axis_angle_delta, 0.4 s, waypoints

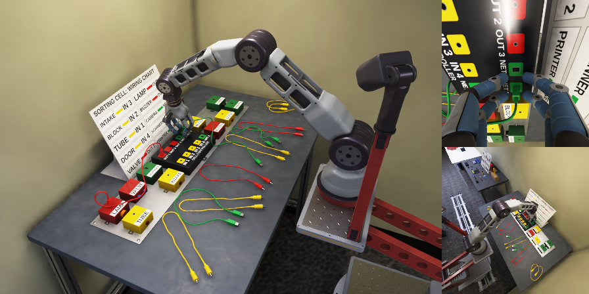R 974 -59 68, -1 -21 -98, 100 0 -1, 23, tips 18 -19 146, 18 19 147, -18 20 147, -18 -20 146. Base. Camera 270 1028 930, 35 -72 -60, -91 -42 -2

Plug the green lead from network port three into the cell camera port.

position: -0.7 0.0 5.3; rotation: 0.74 0.38 0.56 1.8; gripper: 2.3; thumb: 0.0 0.0 0.0; index: 0.0 0.0 0.0; middle: 0.0 -0.1 0.0; ring: 0.0 0.0 0.0
base: 0.0 0.0 0.0
